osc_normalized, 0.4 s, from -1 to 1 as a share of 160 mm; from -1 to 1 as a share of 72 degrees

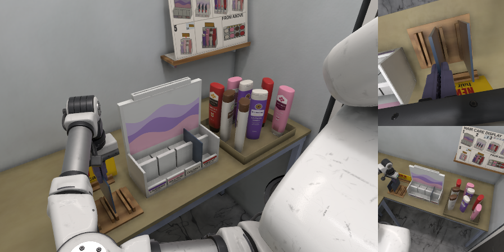R 728 117 153, 1 -1 -100, 20 98 -1, 3. Base. Camera 181 352 701, 56 -61 -57, -74 -68 0

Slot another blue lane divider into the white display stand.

[-0.023, -0.230, 0.387, 0.000, 0.000, 0.000, 0.92, 0.000, 0.000, 0.000]
